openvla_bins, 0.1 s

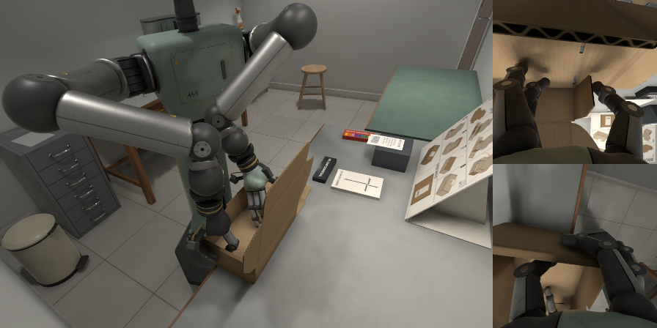R -80 221 678, 1 83 56, -96 -14 23, 80, tips 0 -29 145, 23 -11 133, 0 68 147, -23 49 147. L 84 122 807, 50 78 38, 46 -61 65, 67, tips 0 36 143, 23 -77 145, 0 -48 147, -23 -66 149. Base. Camera 1388, -9 -81 -58

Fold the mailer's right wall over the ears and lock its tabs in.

128 128 128 128 128 128 157 128 128 128 128 128 128 128 128 128 128 128 128 127 117 120 128 128 128 137 128 128 128 128 128 128 128 128 128 128 128 128 128 128 128
